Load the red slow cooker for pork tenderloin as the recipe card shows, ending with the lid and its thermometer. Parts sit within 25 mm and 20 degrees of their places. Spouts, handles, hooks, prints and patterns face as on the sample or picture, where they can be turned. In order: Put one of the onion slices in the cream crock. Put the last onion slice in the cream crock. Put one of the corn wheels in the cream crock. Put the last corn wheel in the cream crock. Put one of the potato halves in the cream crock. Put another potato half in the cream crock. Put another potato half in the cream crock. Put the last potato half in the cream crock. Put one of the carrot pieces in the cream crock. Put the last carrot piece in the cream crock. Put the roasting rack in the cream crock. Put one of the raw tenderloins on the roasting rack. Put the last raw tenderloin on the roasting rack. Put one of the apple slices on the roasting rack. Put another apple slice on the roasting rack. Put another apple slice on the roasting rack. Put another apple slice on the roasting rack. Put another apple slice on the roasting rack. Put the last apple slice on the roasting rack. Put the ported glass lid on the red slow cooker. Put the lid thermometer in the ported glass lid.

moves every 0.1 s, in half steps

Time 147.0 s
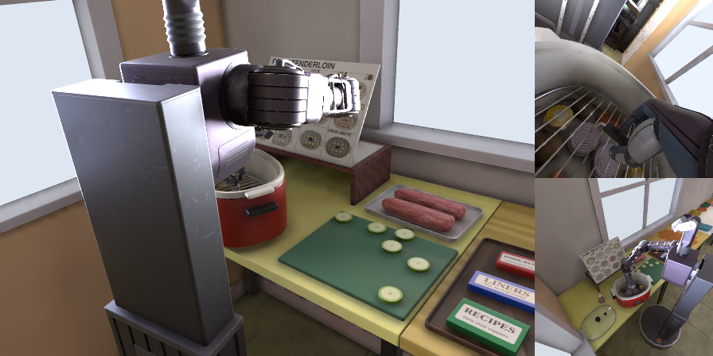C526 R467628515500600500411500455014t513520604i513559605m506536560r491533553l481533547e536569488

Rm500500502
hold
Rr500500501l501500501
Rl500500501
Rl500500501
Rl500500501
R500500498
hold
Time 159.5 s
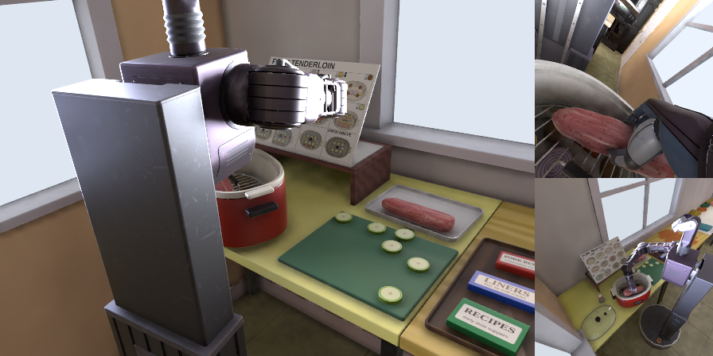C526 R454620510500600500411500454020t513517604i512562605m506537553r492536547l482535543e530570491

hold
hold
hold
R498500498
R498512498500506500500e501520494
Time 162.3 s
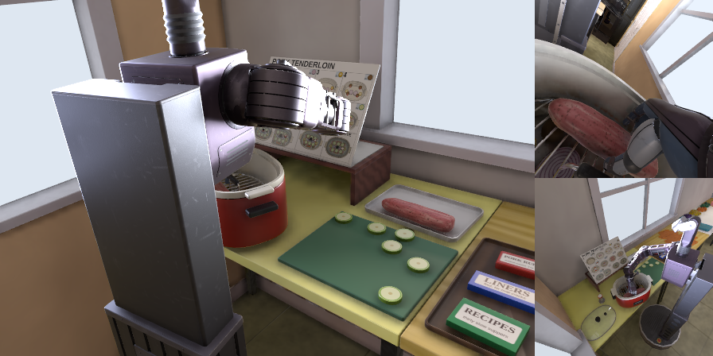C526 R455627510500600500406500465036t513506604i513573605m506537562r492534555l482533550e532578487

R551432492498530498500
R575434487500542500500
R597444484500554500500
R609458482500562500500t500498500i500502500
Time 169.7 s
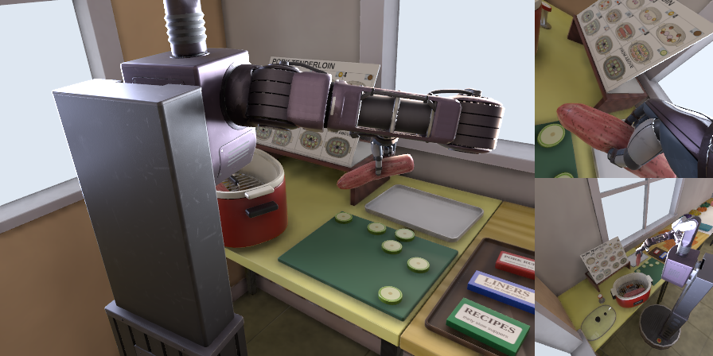C526 R560619500500600500507500600020t513516604i512561605m506538553r492536547l482535543e577563413

R396438519500432502500
R393442517500432500500
R393444517500432500500
R391448518498432500500
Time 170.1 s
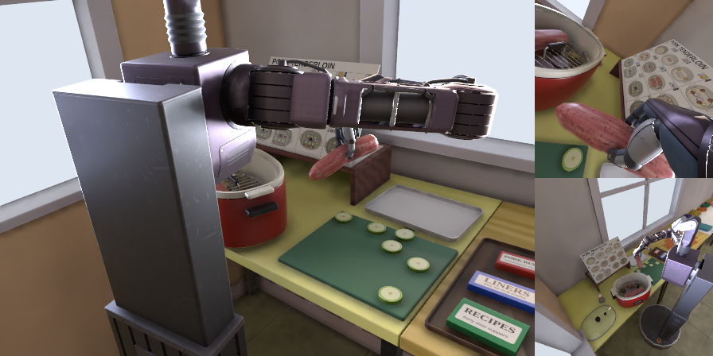C526 R540608504501600500462500592020t513516604i513561605m506538553r492536547l482535543e578560421

R390452520498432502500
R387456518498432502500
R385460518500432502500
R381468519500434500500e477492604
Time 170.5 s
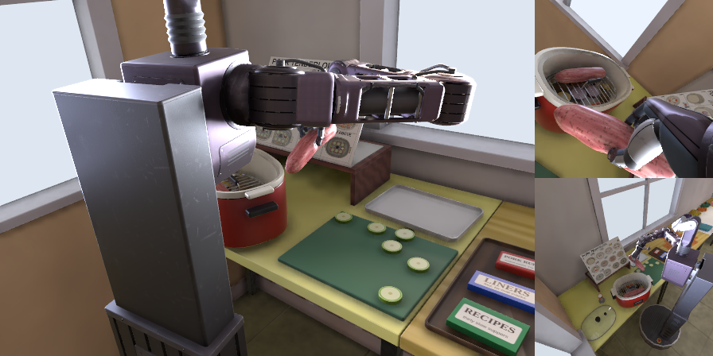C526 R518600508500600500425500566020t513516604i513561605m506538553r492536547l482535543e576559438

R377476517500434500500e466494611
R373484518500434500500e452502617
R375492520500436500500e442508614
R380504521500436502500e429512612
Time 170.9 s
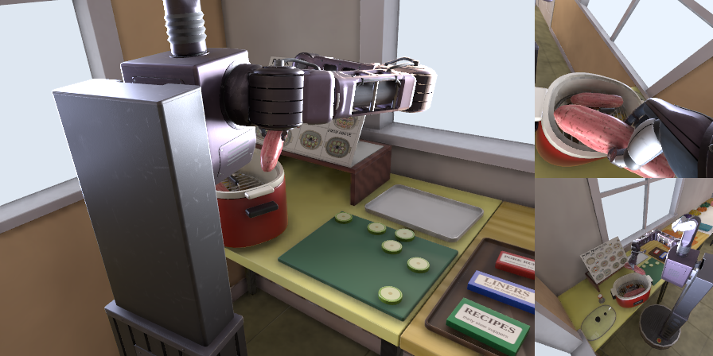C526 R494598511501600500404501527020t513516604i513561605m506538553r492536547l482535543e567559461

R388514524500434502500
R407526526500434500500
R431538531500436500500e423512574
R458554534500438500500e429502561
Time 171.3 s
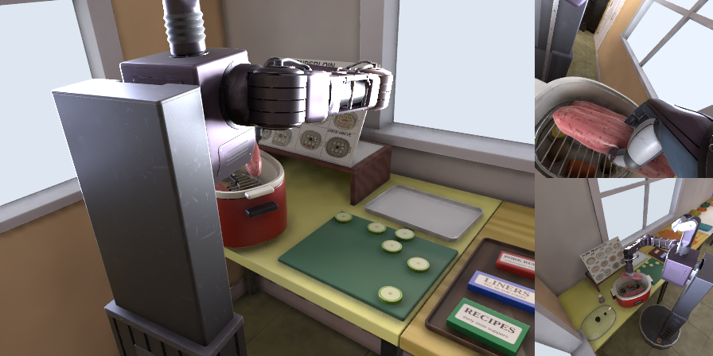C526 R478604517500600499402500483020t513516604i513561605m506538553r492536547l482535543e551563479

R482570536500442502500e434494553
R496572533502452502500e446500537
R501560522502468500500e459504525
R499538510502484500500e477502513
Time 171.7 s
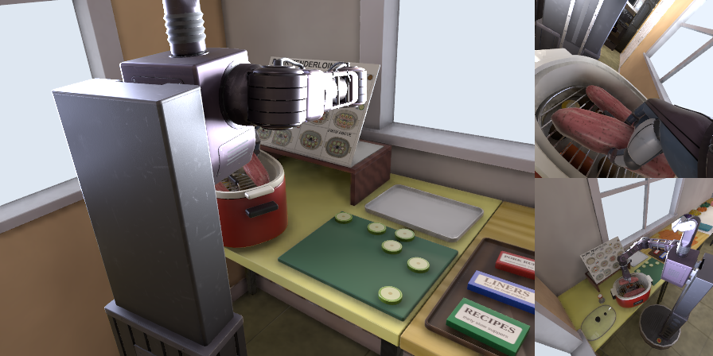C526 R477617523500600499410499456020t513516604i513561605m506538553r492536547l482535543e540563487

R500520502e491496507
R500508500502498500500e498494502
hold
hold
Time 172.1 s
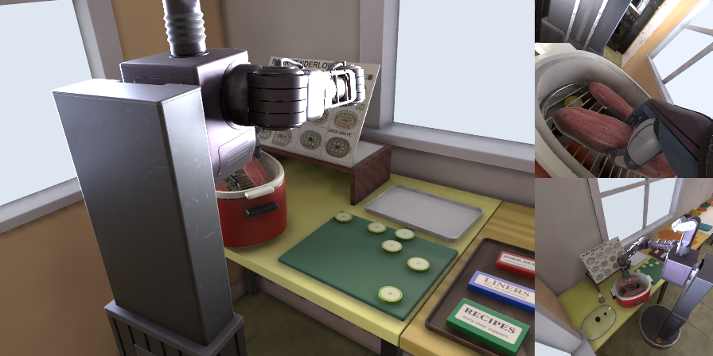C526 R477619523500600500411500454020t513516604i513561605m506538553r492536547l482535543e539562488

hold
hold
hold
hold
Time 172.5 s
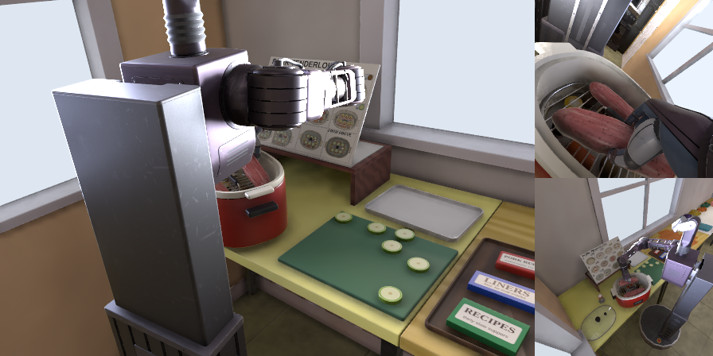C526 R477619523500600500411500454020t513516604i513561605m506538553r492536547l482535543e539562488

R500496496
hold
hold
hold
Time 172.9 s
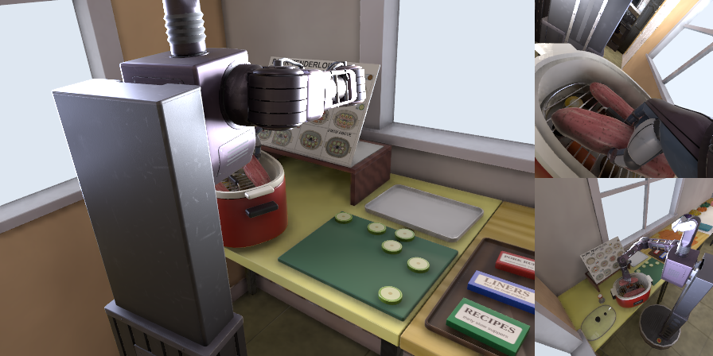C526 R477619523500600500411500454020t513516604i513561605m506538553r492536547l482535543e539562488

hold
hold
hold
hold
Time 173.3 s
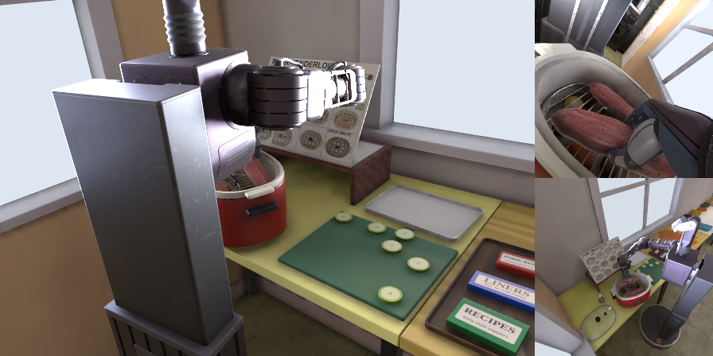C526 R477619523500600500411500454020t513517604i513561605m506538553r492536547l482535543e539562488

hold
R498512496500506498500
R498528496500512498500
R498542496500514500500
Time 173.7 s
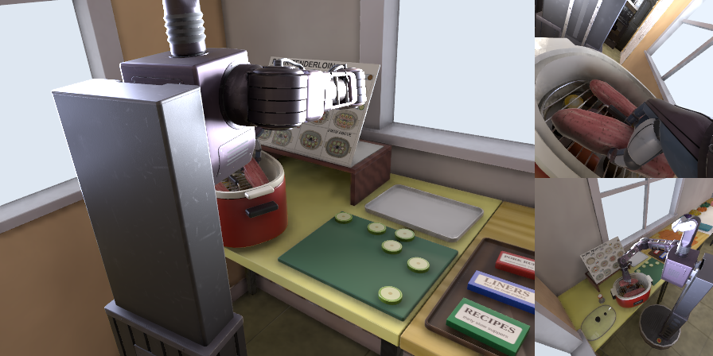C526 R477623523500600500409500459020t513517604i512561605m506538553r492536547l482535543e540564488

R500544498500512500500
R500540498
R498530498
R496524499502500500500
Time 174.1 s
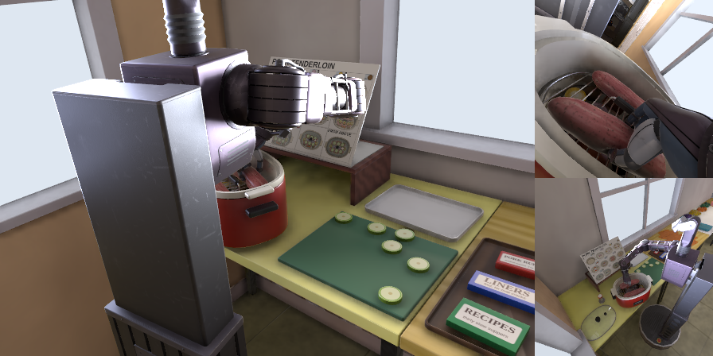C526 R478631523500600499407500462020t513517604i513561605m506538553r492536547l482535543e539569486

R496522499t500509499
R498512498t500505499i501495499m500499502r500499501l500500501
R500504498t500496500i500505500m500500505r500497503l500499503
Rt500490500i500511500m500499509r500498507l500498504
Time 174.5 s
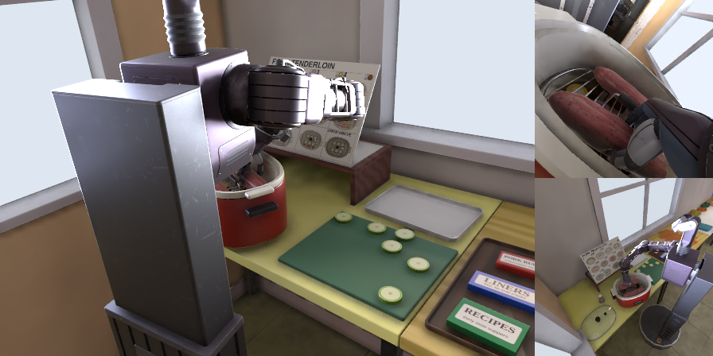C526 R477633523500600500407500462026t513513604i513566605m506537556r492534549l482535545e539571486

Rt500491500i500510500l501498505
Rt500493500i500506500
Rr500500502l501499502
Rt500499500i500500499l500500501
Rt500501500i500499500r500500501l500500501
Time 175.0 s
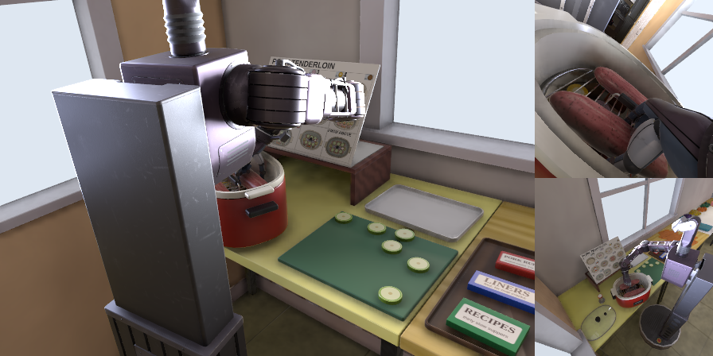C526 R478633523500600500407500462037t512505604i513573605m506537562r492534555l482533550e539571486

hold
hold
R498480498e506482501
R500458498e512466502
R505436493500502500500
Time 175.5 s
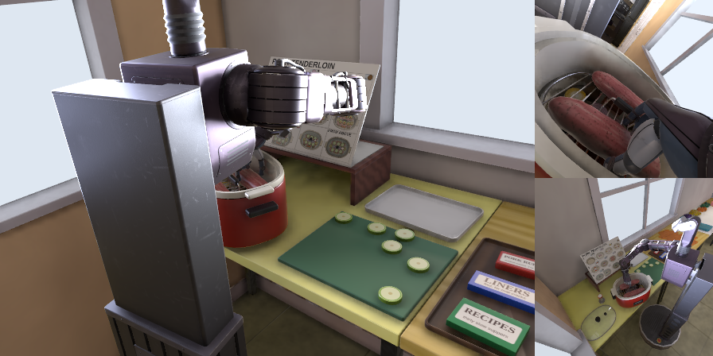C526 R478628522500600500407500462036t512506604i513573605m506537562r492534555l482533550e540568486

R511428489500504500500
R522424479500506500500
R537428471500510500500t500498500i500502500
R563438460500516500500e572458449
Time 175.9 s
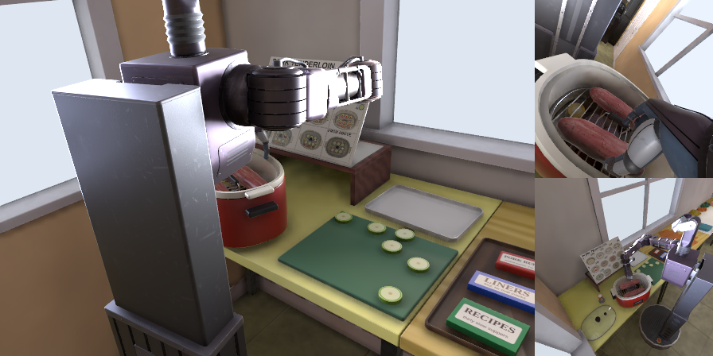C526 R483614518500600501405500468038t512505604i512574605m506537562r492534555l482533550e548559483

R585452453500520500500e584460429
R603472457498522500500e582472417
R612490464498522500500
R615510471498520500500
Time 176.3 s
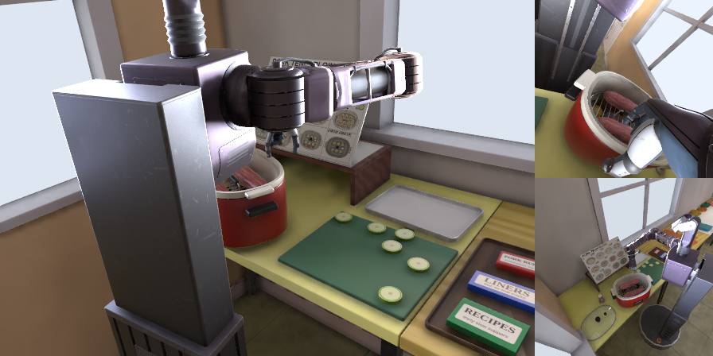C526 R504609510500600500402500482039t512504604i512575605m506537562r492534555l482533550e564554467

R612528476500518500500
R606550477500514500500e537522427
R597566474500510498500e526524438
R587580471498508498500e518532447
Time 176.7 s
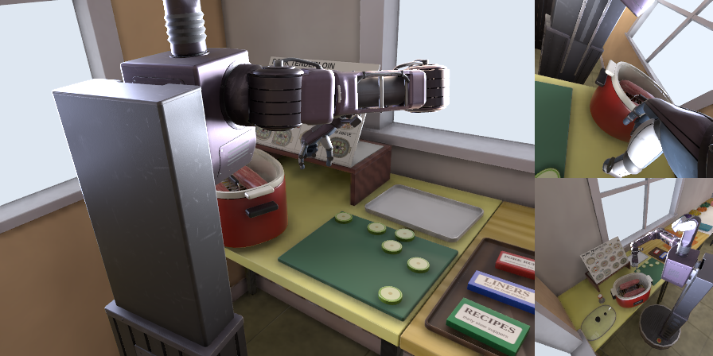C526 R525620505500600500400500491039t512504604i512575605m506537562r492534555l482533550e572558453

R577588470e511538456
R567594473500504500500e504542467
R558592477
R538576483
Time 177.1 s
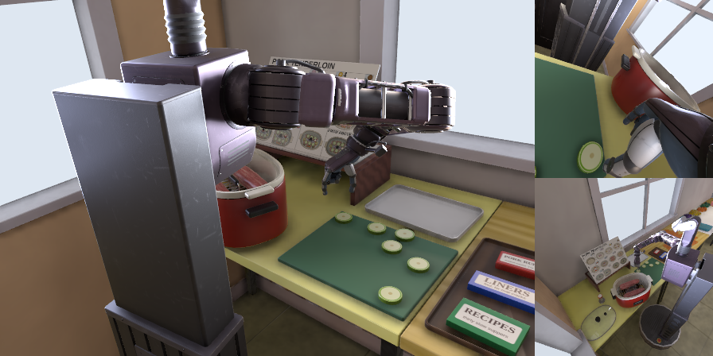C526 R539638500499600500400499494039t512504604i512575605m506537562r492534555l482533550e573566446

R519552492
R506530497
R500516500
hold
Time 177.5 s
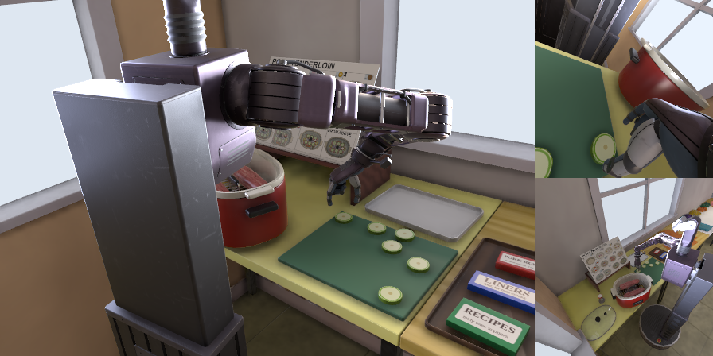C526 R540644500499600500400499493039t512504604i512575605m506537562r492534555l482533550e572570446

hold
R498498498
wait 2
R498518502
R500536502
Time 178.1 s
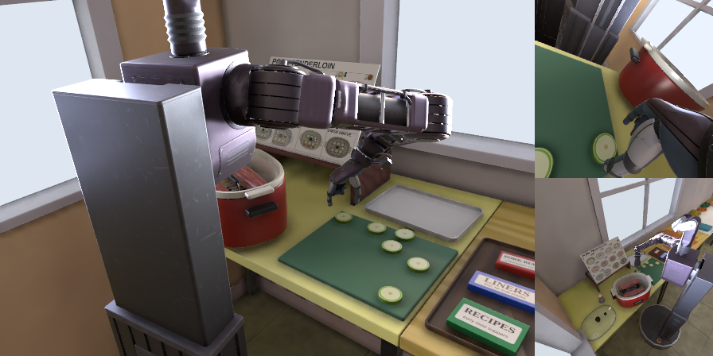C526 R541644500500600500400500493039t512504604i512575605m506537562r492534555l482533550e571571446

R500546502
R500542502t500501500
R500538502t500506500i500495500
R498532500t500503500i500497500
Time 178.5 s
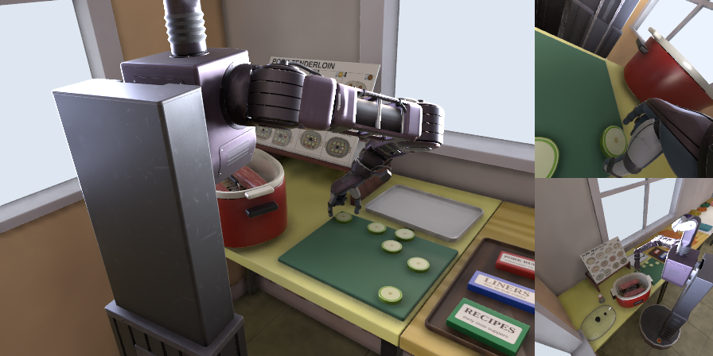C526 R541653500499600500400499493037t512505604i513574605m506537562r492534555l482533550e569576448

R498518500t500505500i500496500
Rt500499500i500501500
Ri500501500
R498500498t500504500i500495500
Ri500496500
